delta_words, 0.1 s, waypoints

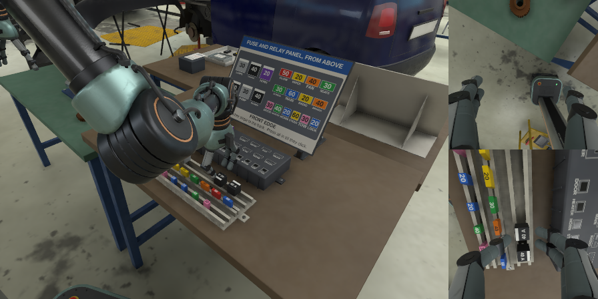R -5 510 610, 4 100 4, 68 -5 73, 38, tips 0 -28 145, 12 27 146, -12 27 147. L -728 358 995, 0 100 0, 96 0 -29, 126, tips 0 75 145, 12 -74 147, -12 -74 147. Base. Camera 1442, 1 59 81, 100 -1 0

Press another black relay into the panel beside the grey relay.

R right 0 ccw 1 open 1t500500500i500500500m500500500 L near 1 tipaway 0 B500500500
